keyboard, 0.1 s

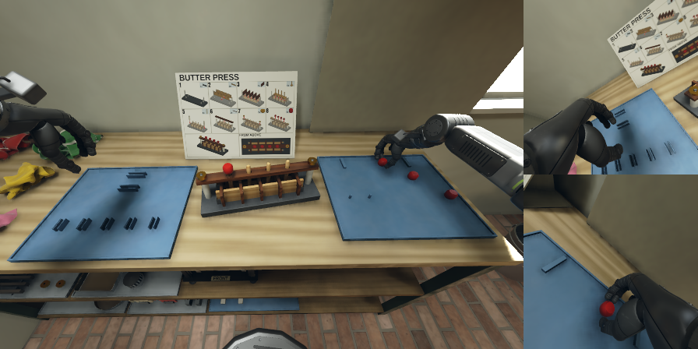R 427 467 517, 0 100 -1, -11 1 99, 33, tips 15 23 124, 24 71 126, 6 71 126, -10 40 66, -21 39 59. L -378 258 302, 0 100 0, 16 0 -99, 36, tips 15 -21 124, 24 -72 126, 7 -72 125, -10 -40 66, -21 -39 59. Base. Head 6 37. Camera 496, -1 72 70, 100 1 0

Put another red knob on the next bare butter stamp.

R> x9 thumb 0 1 0 index 0 -2 0 middle 0 -2 0 L> x1
